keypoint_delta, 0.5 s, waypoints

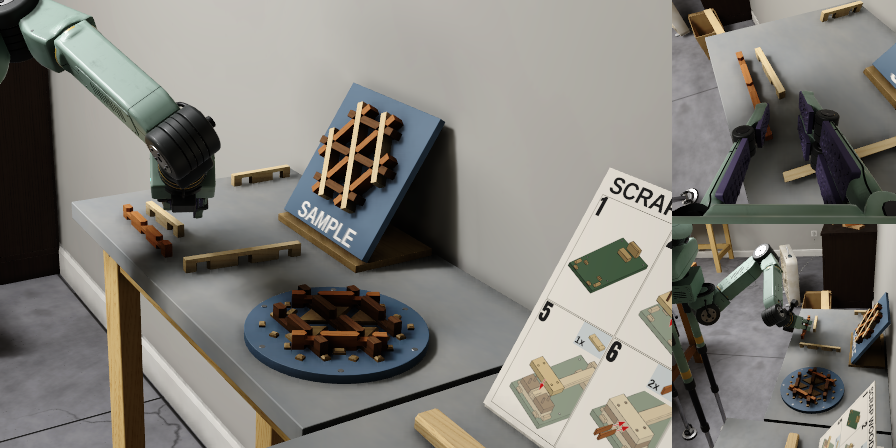R -199 518 1338, -12 61 78, 99 -1 16, 30. Base. Camera 609, 2 38 93, 100 -4 0

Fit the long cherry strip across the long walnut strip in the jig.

R481506571438502456426503491
